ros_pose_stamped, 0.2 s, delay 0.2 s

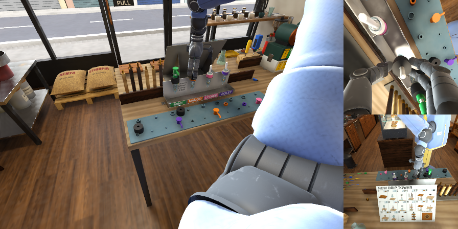R 609 -727 964, -1 3 -100, -52 85 3, 36, tips 0 -30 176, 15 30 178, -15 29 178. Base. Camera 114 -67 1374, 54 -52 -66, -70 -71 0
pose: {position: {x: 0.6088, y: -0.7271, z: 0.9641}, orientation: {x: 0.272, y: -0.962, z: -0.015, w: 0.002}}
gripper: {position: 0.0363}
thumb: {thumb_x: 0.0000, thumb_y: -0.0297, thumb_z: 0.1760}
index: {index_x: 0.0152, index_y: 0.0295, index_z: 0.1776}
middle: {middle_x: -0.0152, middle_y: 0.0287, middle_z: 0.1782}
base: {forward: 0.0000, left: 0.0000, turn_left: 0.000}

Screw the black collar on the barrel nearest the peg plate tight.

pose: {position: {x: 0.6063, y: -0.7292, z: 0.9639}, orientation: {x: -0.134, y: -0.991, z: -0.020, w: -0.003}}
gripper: {position: 0.0215}
thumb: {thumb_x: 0.0000, thumb_y: -0.0188, thumb_z: 0.1727}
index: {index_x: 0.0152, index_y: 0.0209, index_z: 0.1754}
middle: {middle_x: -0.0152, middle_y: 0.0185, middle_z: 0.1756}
